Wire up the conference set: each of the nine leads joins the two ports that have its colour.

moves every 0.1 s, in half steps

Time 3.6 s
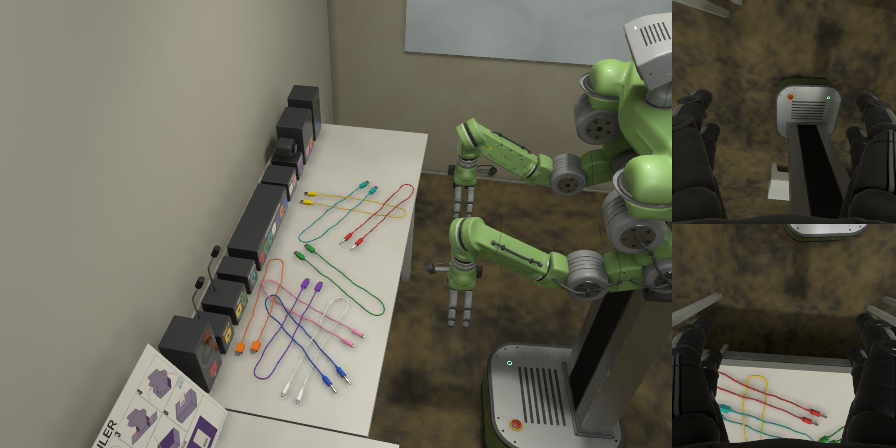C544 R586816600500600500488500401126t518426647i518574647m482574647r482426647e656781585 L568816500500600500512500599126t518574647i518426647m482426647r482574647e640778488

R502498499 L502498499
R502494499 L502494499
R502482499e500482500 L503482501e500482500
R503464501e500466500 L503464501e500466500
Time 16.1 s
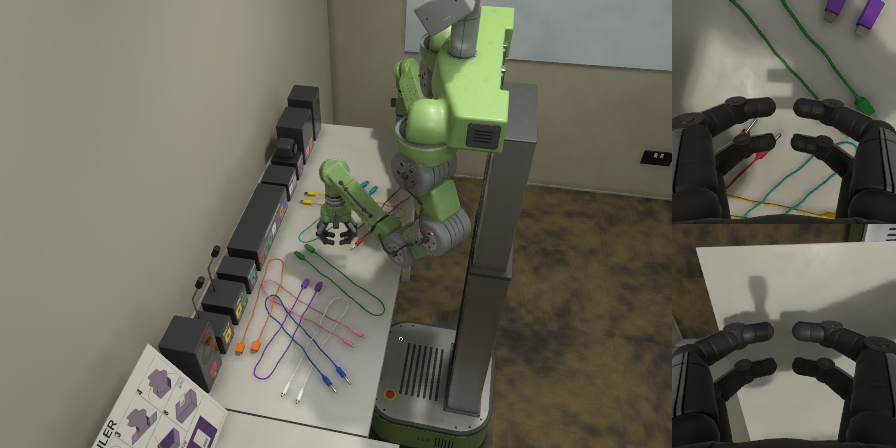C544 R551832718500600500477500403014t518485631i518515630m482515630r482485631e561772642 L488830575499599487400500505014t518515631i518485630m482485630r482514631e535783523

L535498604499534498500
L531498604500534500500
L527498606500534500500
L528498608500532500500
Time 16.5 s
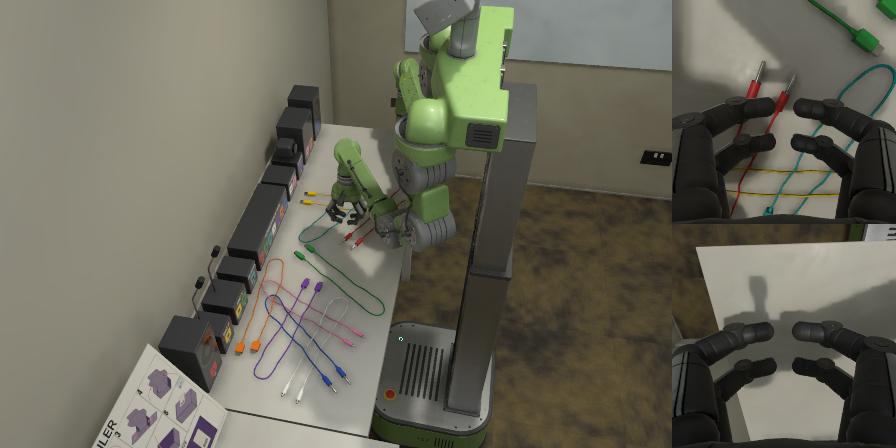C544 R551832718500600500477500403014t518485631i518515630m482515630r482485631e561772642 L495830595496599485404500528014t518515631i518485630m482485630r482514631e531781538

L528498608500530500500
L525498607500528500500
L526498609501526502500
L527504606501526502500
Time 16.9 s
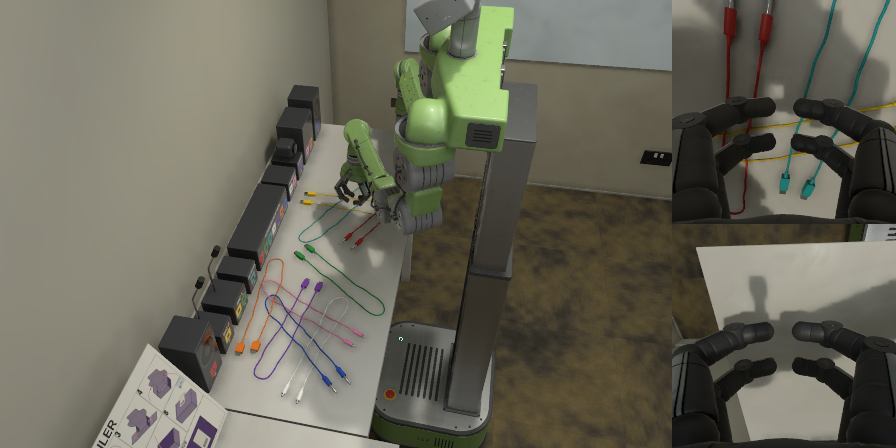C544 R551832718500600500477500403014t518485631i518515630m482515630r482485631e561772642 L501830618493599484412501548014t518515631i518485630m482485630r482514631e529776557

L527526593503522501500
L523550574503516501500
L517560548
L510554522504502500500
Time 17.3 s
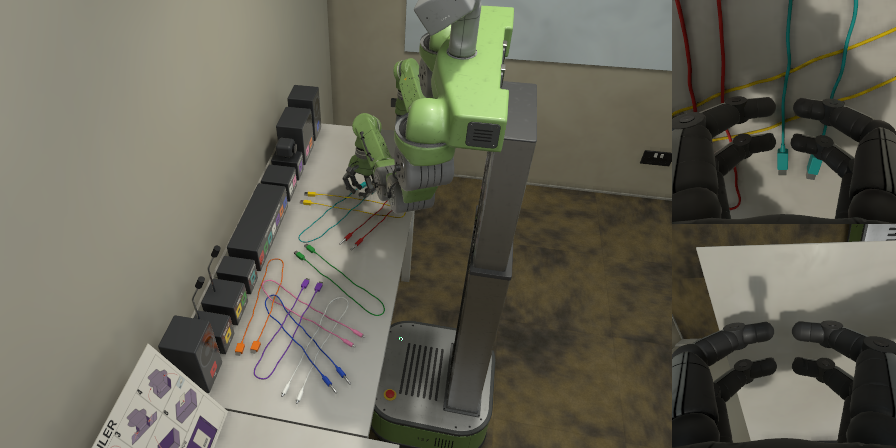C544 R551832718500600500477500403014t518485631i518515630m482515630r482485631e561772641 L507839638489598485420501561014t518515631i518485630m482485630r482514631e529771571

L503532505
L499510498
hold
hold
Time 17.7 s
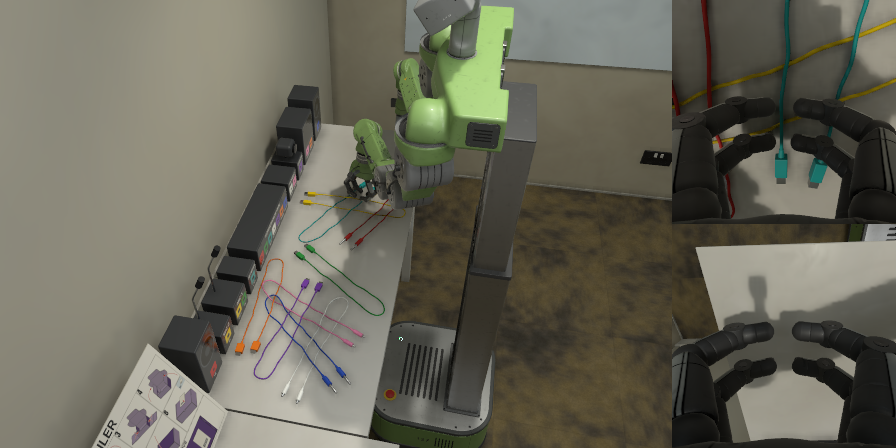C544 R551832718500600500477500403014t518485631i518515630m482515630r482485631e561772641 L508844639490598486421500561014t518515631i518485630m482485630r482514631e530771572

L499498498500500500500
hold
L506502503
L518504515
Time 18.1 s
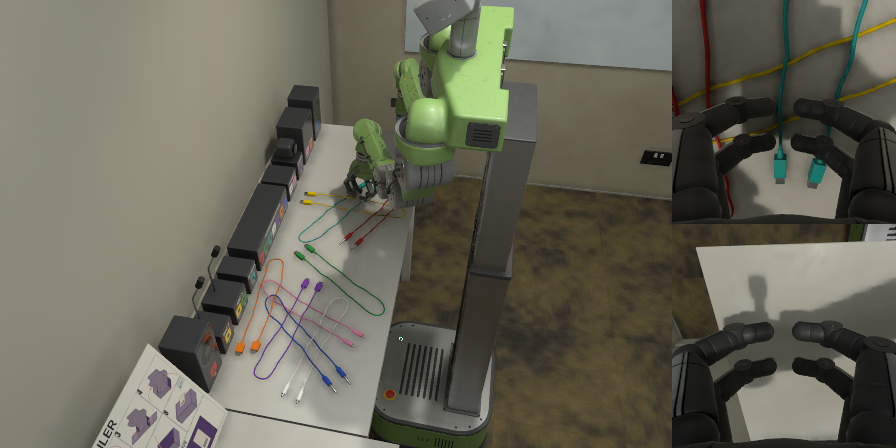C544 R551832718500600500477500403014t518485631i518515630m482515630r482485631e561772642 L508844639490598486421500561014t518515631i518485630m482485630r482514631e529771573

L523508521
L520516519500498500500
L514522513
L508522507
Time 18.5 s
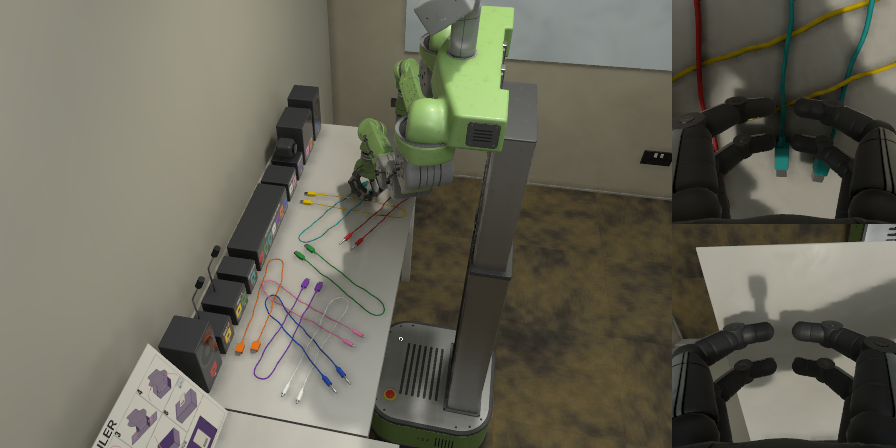C544 R551832718500600500477500403014t518485631i518515630m482515630r482485631e561772642 L512847644490598485420501560014t518515631i518485630m482485630r482514631e530766579

L505516502
L503506498
hold
Lr500501500
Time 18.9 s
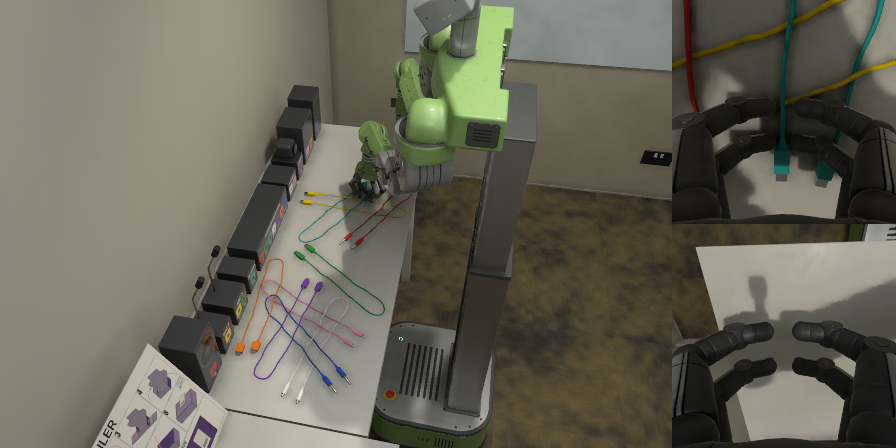C544 R551832718500600500477500403014t518485631i518515630m482515630r482485631e561772641 L512850644490598486420501560014t518515631i518485630m482485630r482514630e531765580

hold
hold
Lr500501501
L501498493
hold
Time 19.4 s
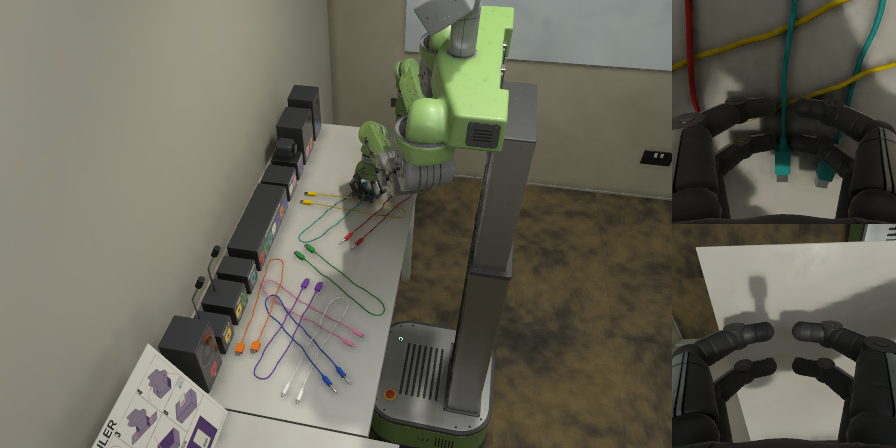C544 R551832718500600500477500403014t518485631i518515630m482515630r482485631e561772642 L512850644490599486420501560014t518515631i518485630m482485630r482515630e531765579

hold
hold
Lt500495500i500505500m500505500r500495500
hold
Li500505500m500505500r500495500
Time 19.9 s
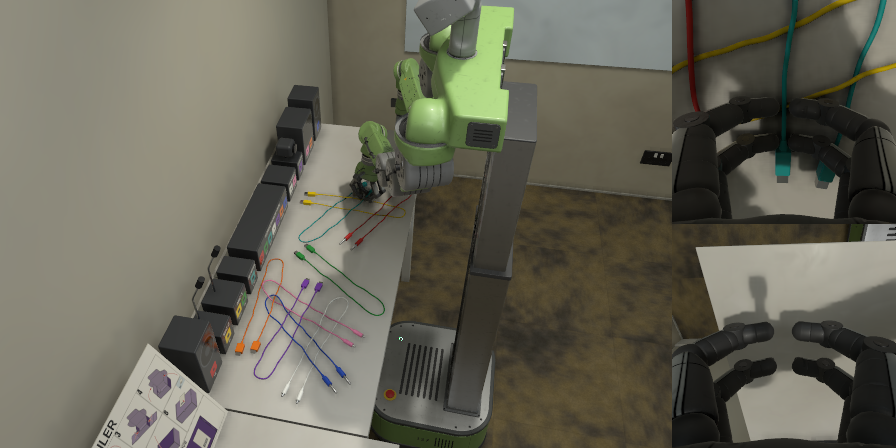C544 R551832718500600500477500403014t518485631i518515630m482515630r482485631e561772642 L512850644490598486420501560006t518511631i518489631m482489630r482511630e531766579

Lt500496500i500505500m500505500r500495500
Li500505500m500505500r500495500
Lt500496500i500505500m500499500r500501500
Lt500496500i500505500m500499500r500501500
Lt500496500i500505500
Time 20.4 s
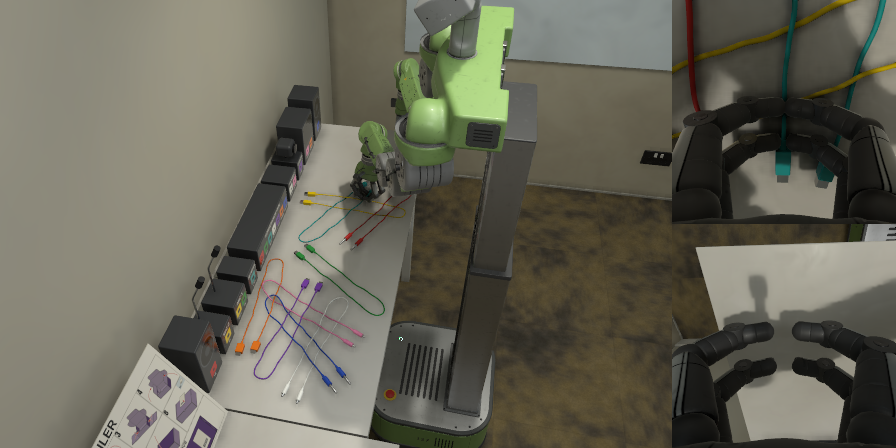C544 R551832718500600500477500403014t518485631i518515630m482515630r482485631e561772642 L512850644490599486420500560000t518507631i518493631m482490631r482510631e531766579

Lt500495499i500506499
Lt500494499i500502499
Lt500493495i500511493m500510495r500490495
Lt500487489i500521484m500519487r500481487
Lt500482484i500528476m500526481r500474481
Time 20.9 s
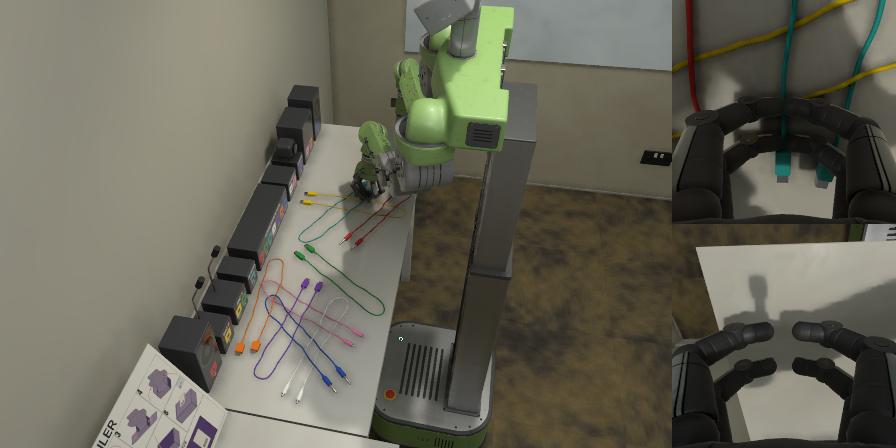C544 R551832718500600500477500403014t518485631i518515630m482515630r482485631e561772642 L512850644490598486420501560000t518505632i518494632m482492630r482508630e531765579

Lr500476482
L503494496
L503486496
L501476497
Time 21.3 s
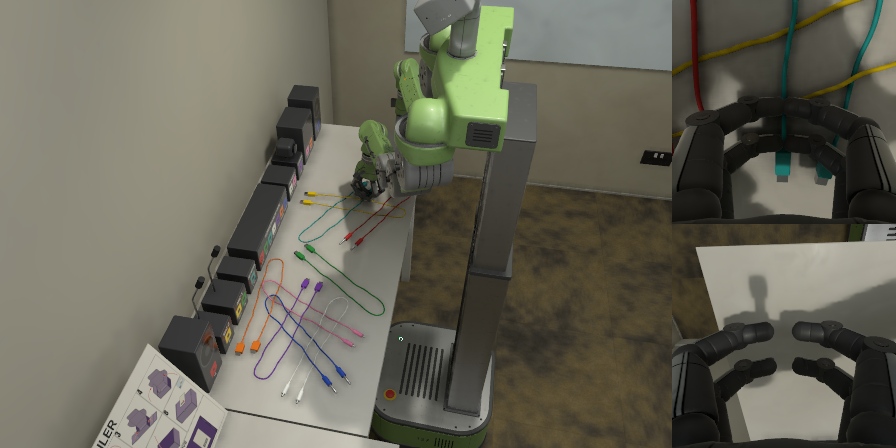C544 R551832718500600500477500403014t518485631i518515630m482515630r482485631e561772642 L512848644490598486420500560000t518505632i518494632m482492630r482508629e531766579

L501466497
L501468497
Li500527478
L501494497t500483486
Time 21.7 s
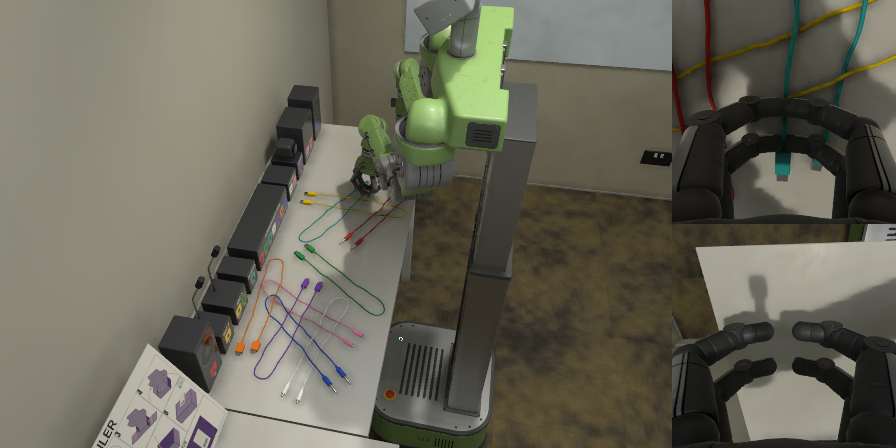C544 R551832718500600500477500403014t518485631i518515630m482515630r482485631e561772642 L512843644490598486420500560000t518504631i518495631m482493630r482508629e531767577

hold
Li500526479
hold
L498480492
L492456486500498500500
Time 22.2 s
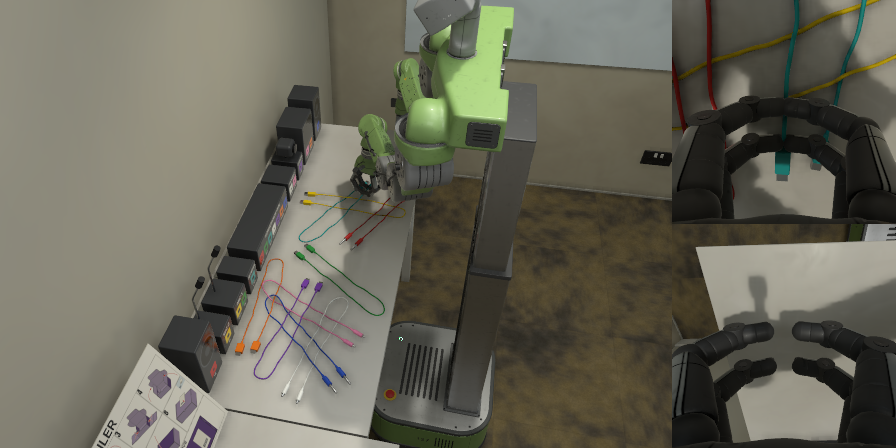C544 R551832718500600500477500403014t518485631i518515630m482515630r482485631e561772642 L512843644490598486420501560000t518504631i518495631m482493630r482508629e531767577

L478442469502482499500
L463442445502462499500
L450460427502448499500
L444482417502440499500
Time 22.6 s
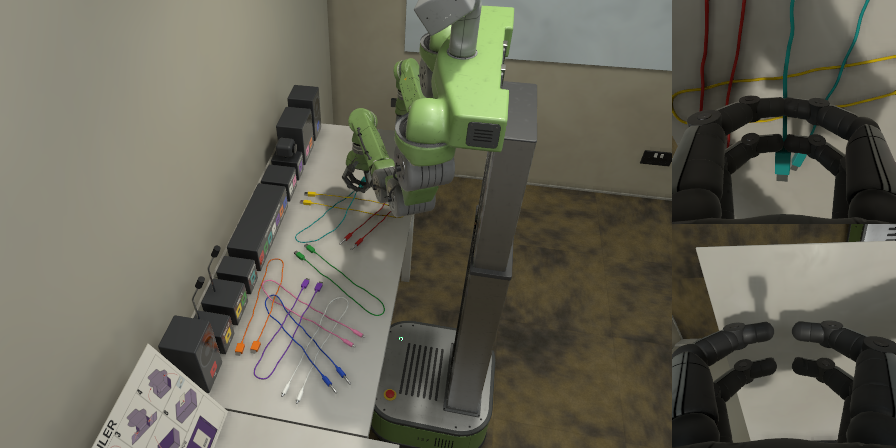C544 R551832718500600500477500403014t518485631i518515630m482515630r482485631e561772642 L504831634494599486408500539000t518504631i518495631m482493630r482508629e528772567

L442496413500432500500
L442500416500428500500
L442500416502426499500
L443500418503424501500
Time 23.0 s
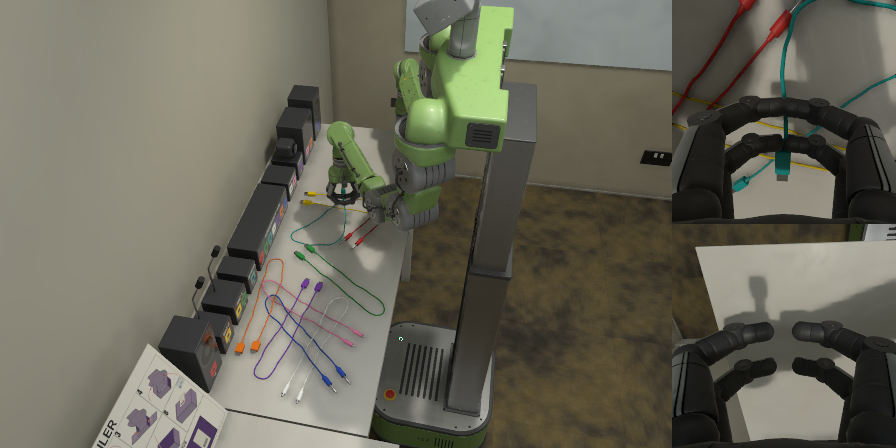C544 R551832718500600500477500403014t518485631i518515630m482515630r482485631e561772642 L492830616502599487401501488000t518504631i518495631m482493630r482508629e523778554

L441502419501422502500
L442500420501422502500
L441500423501424502500
L439500424502428503500
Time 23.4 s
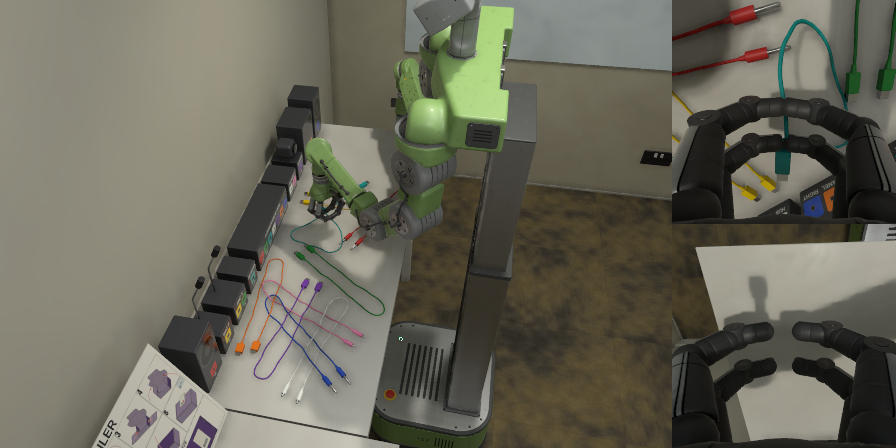C544 R551832718500600500477500403014t518485631i518515630m482515630r482485631e561772642 L478831599507599492424501435000t518504631i518495631m482493630r482508629e520782543

L439500424502432503500
L438502427499434503500
L434516439499442503500
L431536454499450503500
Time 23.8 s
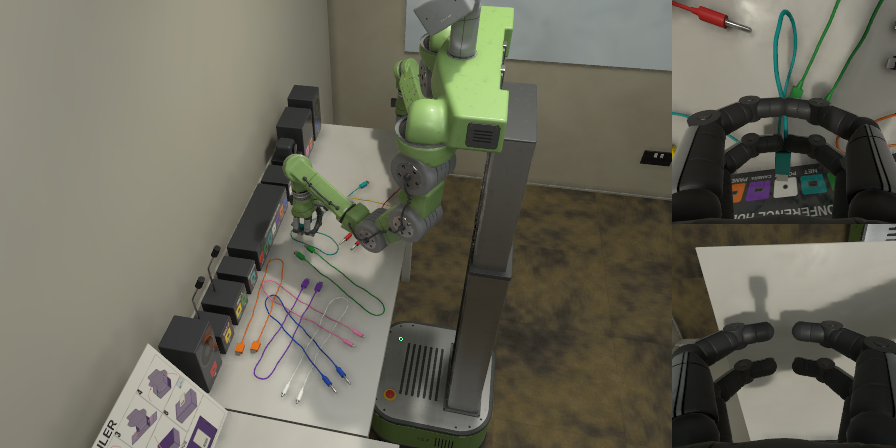C544 R551832718500600500477500403014t518485631i518515630m482515630r482485631e561772642 L464832585508600497463501407000t518504631i518495631m482493630r482508629e516785537

L442546475499468503500
L459546496499486503500
L477532504
L494512501
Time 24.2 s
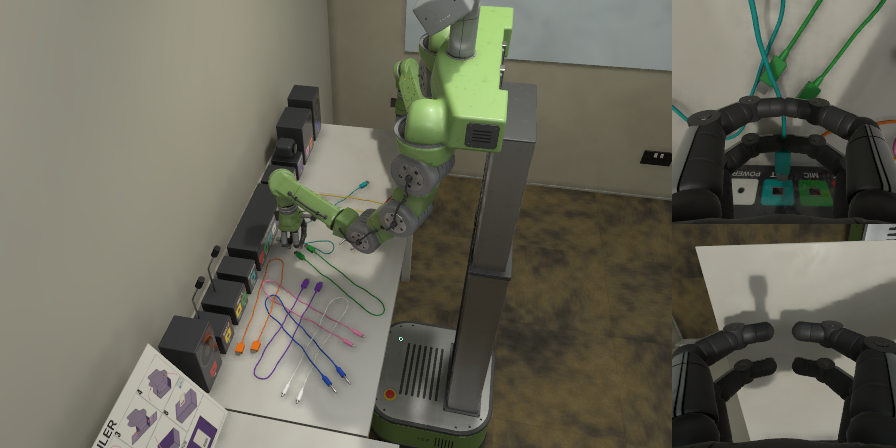C544 R551832718500600500477500403014t518485631i518515630m482515630r482485631e561772642 L454841582508600498479500402000t518504631i518495631m482493630r482508629e511785538

hold
L503498498501502502500
hold
hold
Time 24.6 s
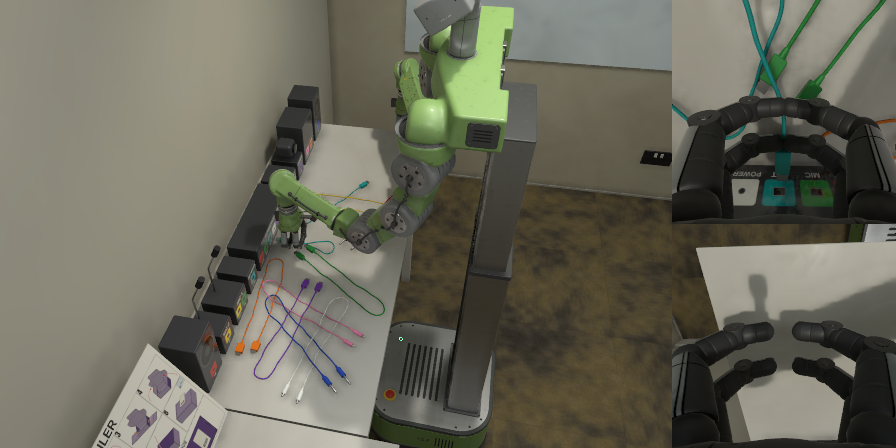C544 R551832718500600500477500403014t518485631i518515630m482515630r482485631e561772642 L454842582508600498478500403000t518504631i518495631m482493630r482508629e511785537

L490494503501502497500
L483488507503504496500
L482492505503502496500
L487500501
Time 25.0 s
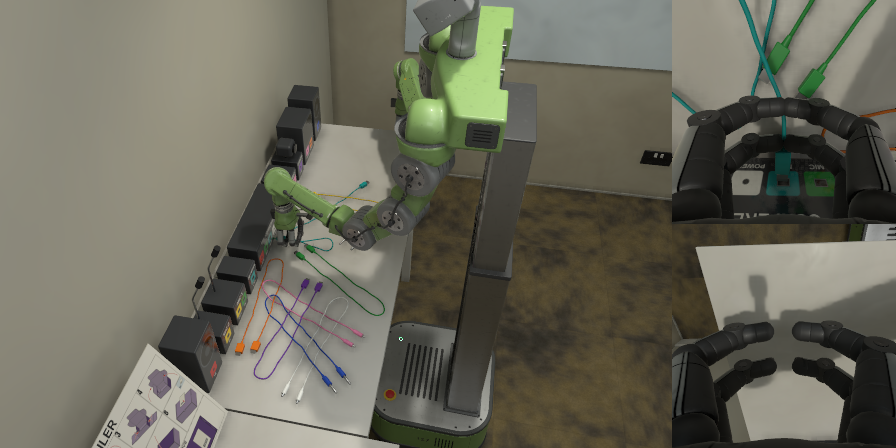C544 R551832718500600500477500403014t518485631i518515630m482515630r482485631e561772642 L451840584510600499476501403000t518504631i518495631m482493630r482508629e508783539

L488502500
L491504500
L491502500
L491498500
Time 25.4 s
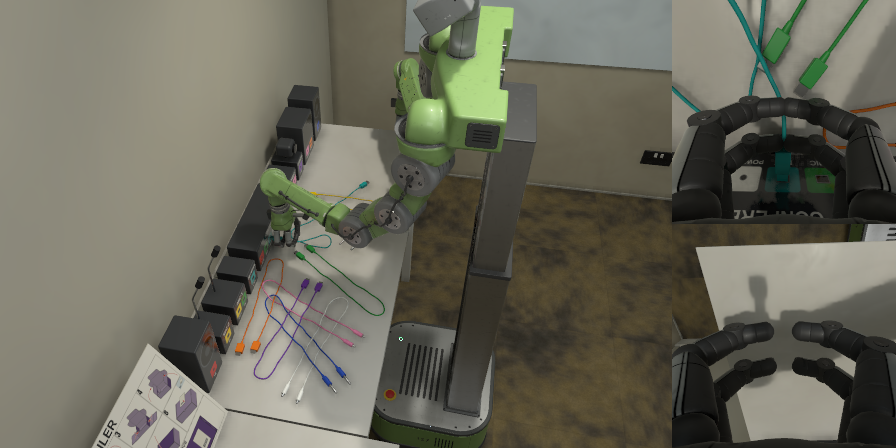C544 R551832718500600500477500403014t518485631i518515630m482515630r482485631e561772642 L449841584510599499476501403000t518504631i518495631m482493630r482508629e506782540

L491496500
L489496501
L491496500
hold
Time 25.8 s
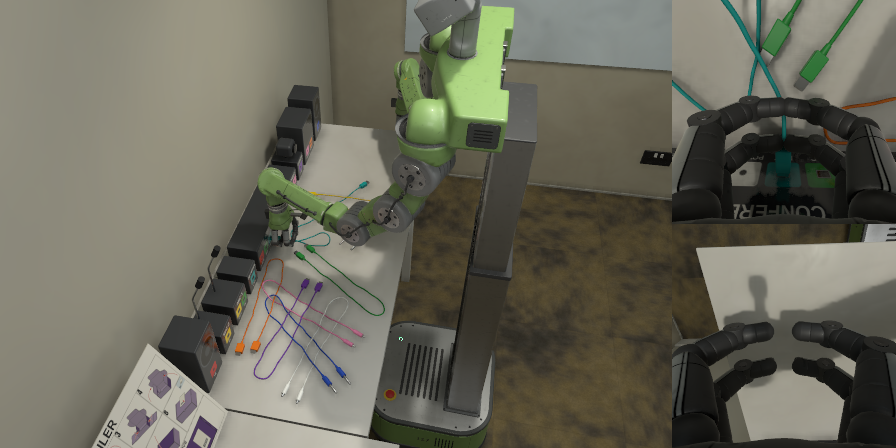C544 R551832718500600500477500403014t518485631i518515630m482515630r482485631e561772642 L447841584510599499477501403000t518504631i518495631m482493630r482508629e504781541

hold
L488496500
L480496502
L474494503
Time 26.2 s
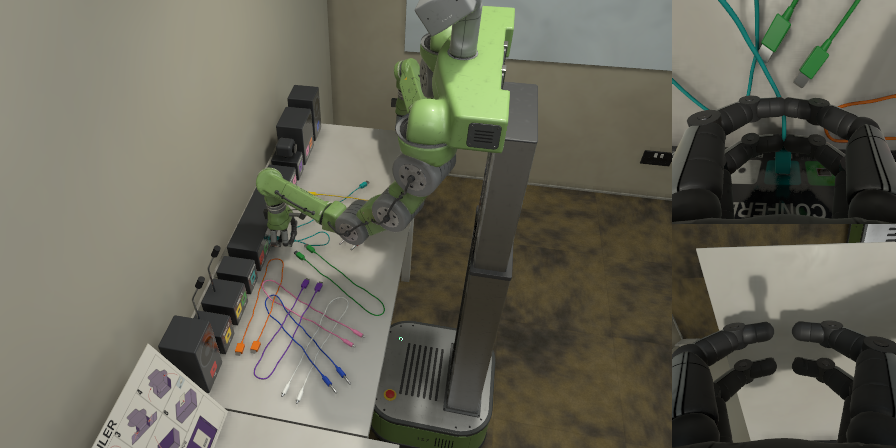C544 R551832718500600500477500403014t518485631i518515630m482515630r482485631e561772642 L446841585511599499476502403000t518504631i518495631m482493630r482508629e503781542

L472492504
L478494501t500484487i500525480m500522484r500478484
L478494501t500486489i500522484m500519487r500481487
Lt500488491i500519487m500516490r500484490
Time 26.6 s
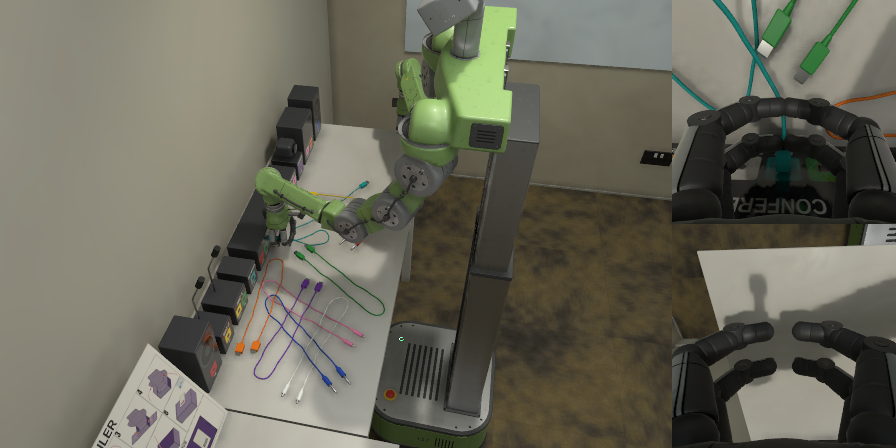C544 R552831718500600500477500403014t518485631i518515630m482515630r482485631e561772642 L446841585511599499477502403000t518504631i518495631m482493630r482508630e502780542

Lt500491494i500515491m500512493r500488493
Lt500493496i500511494m500508496r500492496
L474496503t500496497i500508496m500505498r500495498
L472494504
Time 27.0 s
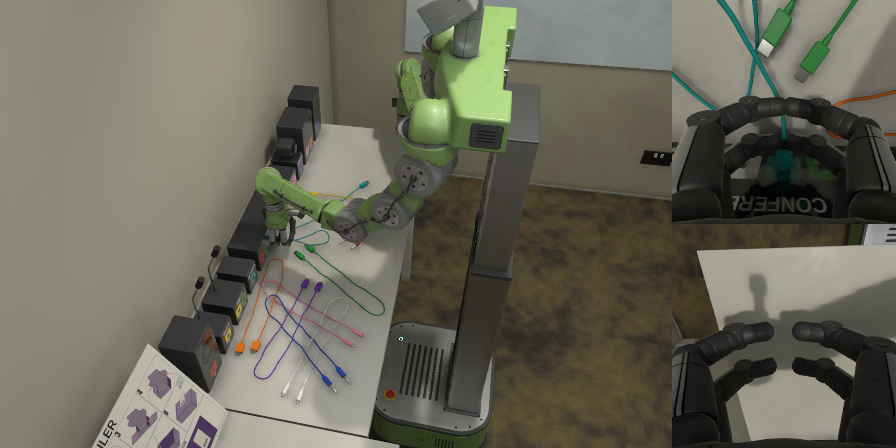C544 R552831718500600500477500403014t518485631i518515630m482515630r482485631e561772642 L445841585511599499477502403000t518506632i518495632m482492631r482508630e502780542

L471494502m500505497
hold
L479498500
L486498499
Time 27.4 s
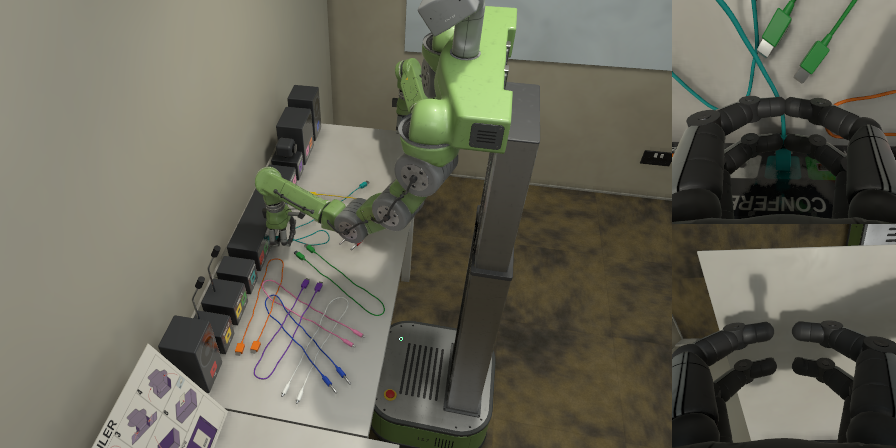C544 R552831718500600500477500403014t518485631i518515630m482515630r482485631e561772642 L445841585510599499477502403000t518506632i518495632m482492631r482508630e502780542

L492498498
L496500497
hold
hold
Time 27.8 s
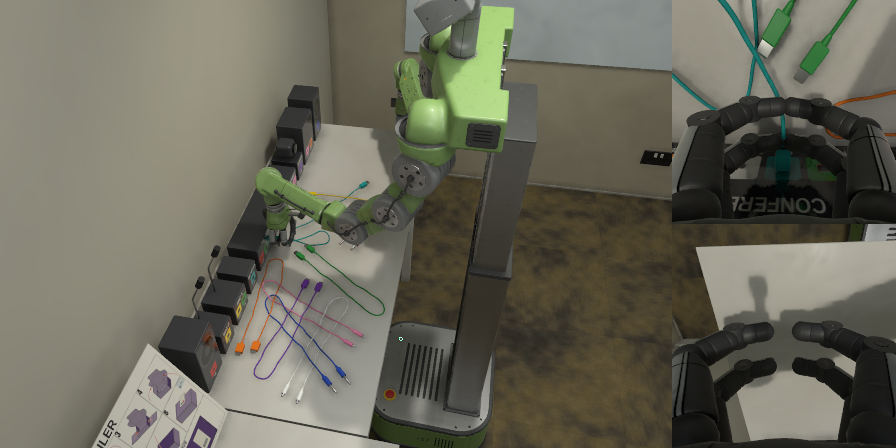C544 R551832718500600500477500403014t518485631i518515630m482515630r482485631e560772642 L446841585510599499476502403000t518506632i518495632m482492630r482508630e503781542

hold
R481494483 Lt500496497i500506496m500504498r500496498
R458492466 Lt500501498i500500498m500500499r500500499
R433494455500498500500 Lt500507499i500493499m500495500r500505500
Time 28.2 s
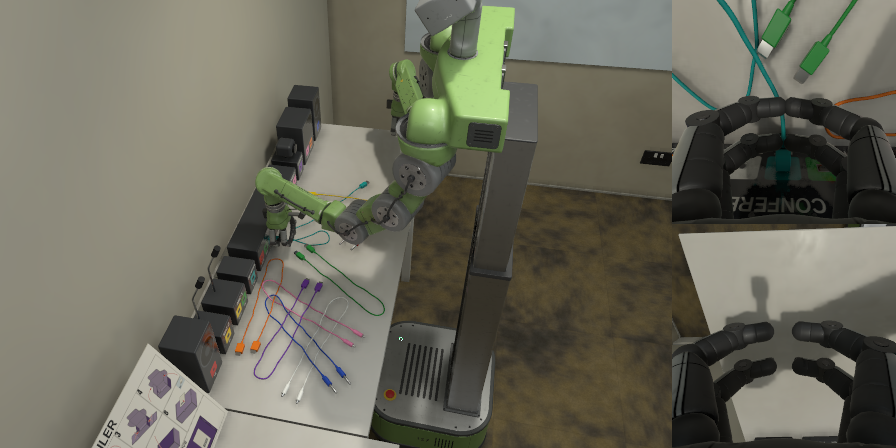C544 R545831714500600500477500403014t518485631i518515630m482515630r482485631e560773639 L446841585510599499476502403000t518507631i518494631m482491630r482508630e503781542

R415496451500496500500 L496494497t500509499i500490499m500494500r500507500
R405498452500496500500 L503472496t500507500m500493501r500507501
R404500455 L510450490i500495500m500495500r500506501
R407498453499496503500 L521448459501500502500m500498500r500502500
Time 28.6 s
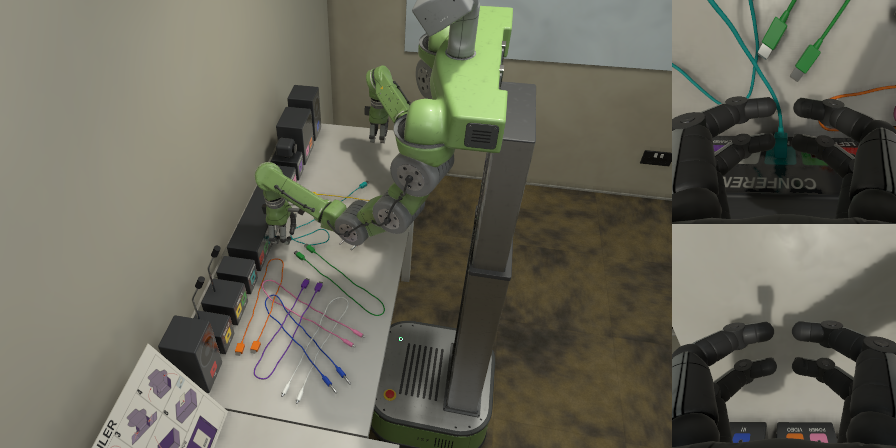C544 R527831705501600500479500402014t518485631i518515630m482515630r482485631e555774634 L446835584510600499476502403014t518515631i518486630m482485631r482515630e504781541

R413498448499496503500 L524460425
R417496441 L521478401m500501500r500499500
R416498435501496502500 L512492390498500501500
R418500431 L508500388498500501500
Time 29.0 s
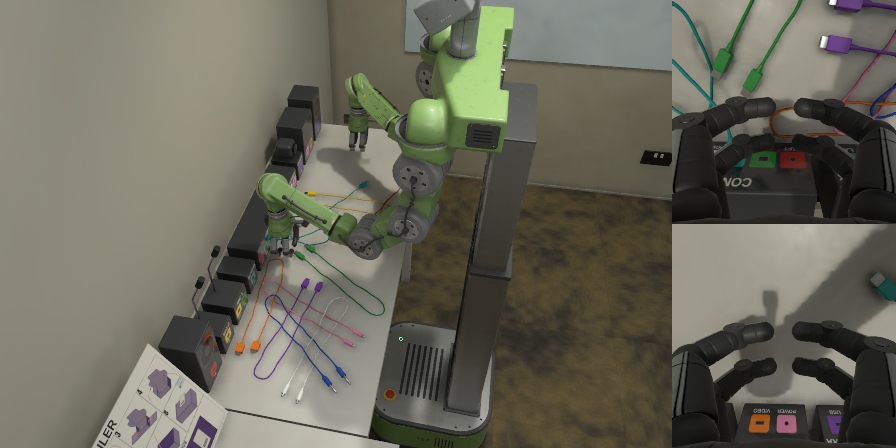C544 R506831692501600501483501402014t518485631i518515630m482515630r482485631e551775630 L450830562508600500476502403014t518515631i518485630m482485631r482515631e511784531

R423500428498496501500 L507502389
R428498424498496501500e486498483 L507502389498500501500
R433498421e488496479 L505500390499500503500e518502479
R439498415499498503500 L501500387499500503500
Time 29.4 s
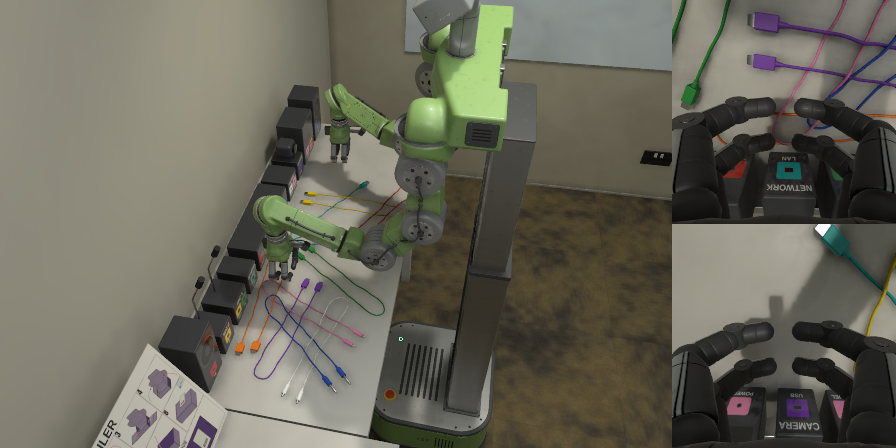C544 R491831677501600501484501401014t518485631i518515630m482515630r482485631e548775626 L450830542507600500476502403014t518515631i518485630m482485631r482515631e518786522

R444500412499496503500 L498502386499500503500
R449500409498496501500 L495500388
R459506406 L491500390497500504500
R477530414498498501500 L490500391
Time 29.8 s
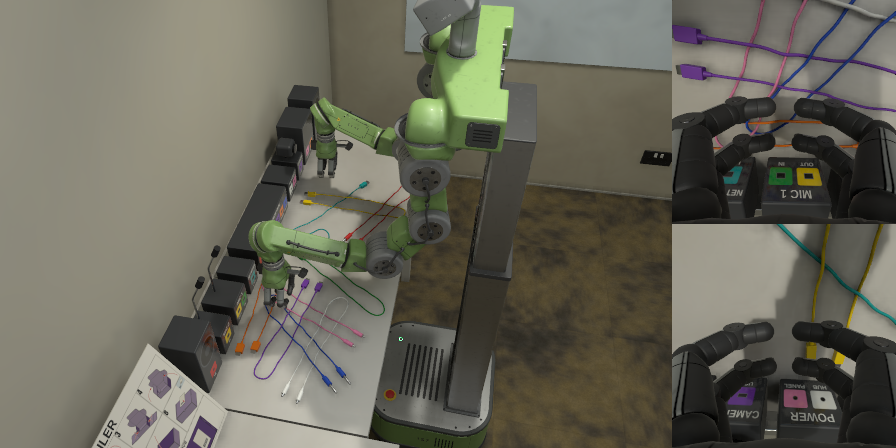C544 R479832656501600501487501401014t518485631i518515630m482515630r482485631e547776621 L448830515504600500476501403014t518515631i518485630m482485631r482515631e520786516

R496554431 L494500391
R503562460 L501500392499500503500
R504552482 L510500394
R502530495 L517500394497500504500
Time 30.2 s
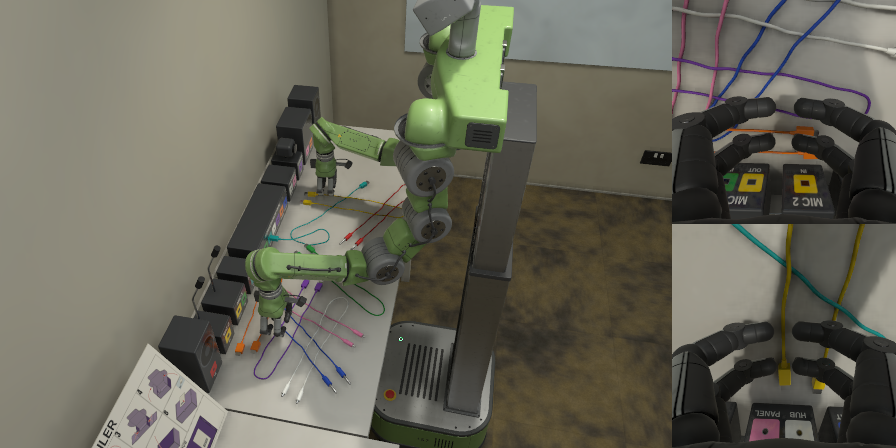C544 R479844648501600500487500401014t518485631i518515630m482515630r482485631e549781618 L448831491503600501476502403014t518515631i518485630m482485631r482515631e519785510

R502510499 L521500394
L527500396499498503500
L528500395499498503500
L528502395
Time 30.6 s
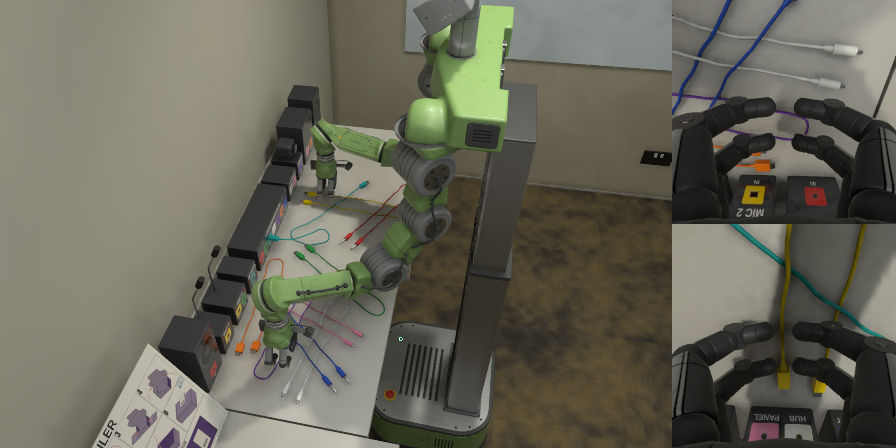C544 R479845648500600500487500401014t518485631i518515630m482515630r482485631e550782618 L452831471501600501477501403014t518515631i518485630m482485631r482515631e519785504

L527504400498500501500
L522502417
L514500439
L507498467
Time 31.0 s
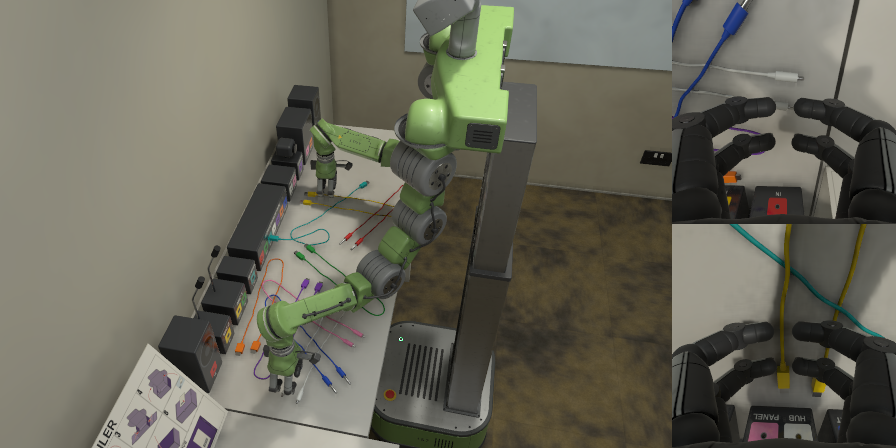C544 R479844647500600500487500401014t518485631i518515630m482515630r482485631e550782618 L456832451500600501477501403014t518515631i518485630m482485631r482515631e517783497

L502498492498500501500
hold
L502498503
L503498501
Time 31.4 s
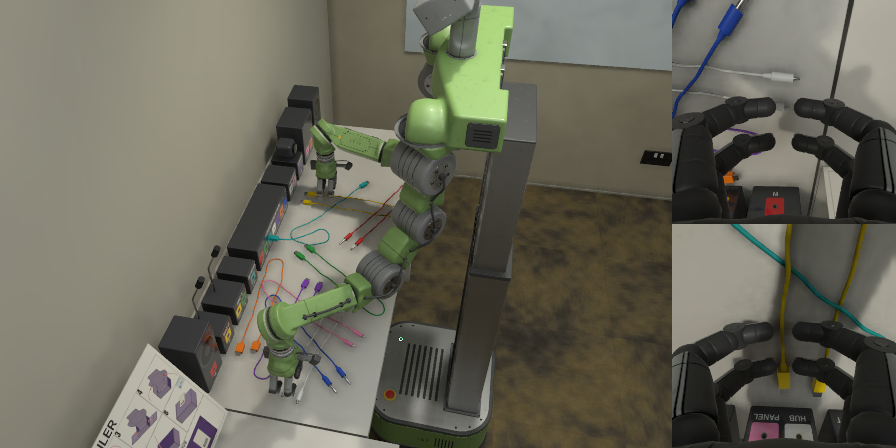C544 R479844648500600500487500401014t518485631i518515630m482515630r482485631e550782618 L456832451500600500477500403014t518515631i518485630m482485631r482515631e517783497

hold
L504498503
R504500503 L503498505
hold
hold
